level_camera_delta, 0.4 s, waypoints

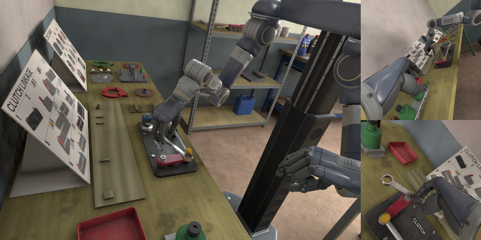R 12 424 579, -4 100 -3, -72 -5 -69, 14, tips 15 30 124, 24 59 126, 6 60 125, -10 43 56, -22 42 51. L 284 319 340, -39 88 26, 73 47 -49, 13, tips 15 -27 124, 16 -66 125, 6 -43 74, -10 -40 66, -21 -39 60. Base. Camera 527, 8 51 85, 99 -15 0

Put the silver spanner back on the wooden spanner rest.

R455497632500443500486t502516495i498492498m500494497r500500500l500500500 L500500500500500500499t500500500i500500500m500500500r500500500l500500499 B500500500
